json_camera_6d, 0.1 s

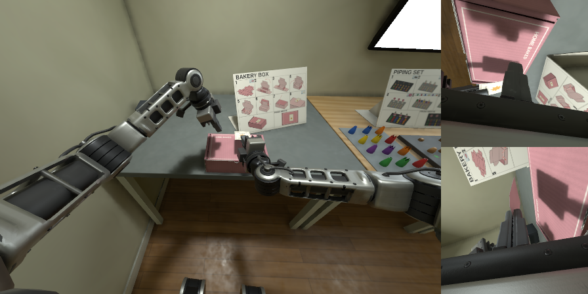R 86 -29 540, -15 -53 83, -1 84 53, 0. L -8 -73 569, 39 57 73, 1 -79 61, 0. Base. Camera 1297, 0 -71 -70
{"right": {"position": [0.086, -0.029, 0.540], "rotation": [0.989, -0.068, 0.129, -0.012, 0.845, 0.535], "gripper": 0.000}, "left": {"position": [-0.008, -0.073, 0.569], "rotation": [-0.921, 0.229, 0.314, 0.012, -0.791, 0.611], "gripper": 0.000}, "base": [0.000, 0.000, 0.000]}

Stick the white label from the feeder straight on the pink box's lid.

{"right": {"position": [0.085, -0.026, 0.539], "rotation": [0.986, -0.080, 0.143, -0.009, 0.847, 0.532], "gripper": 0.000}, "left": {"position": [-0.004, -0.081, 0.578], "rotation": [-0.924, 0.192, 0.331, 0.041, -0.810, 0.584], "gripper": 0.000}, "base": [0.000, 0.000, 0.000]}
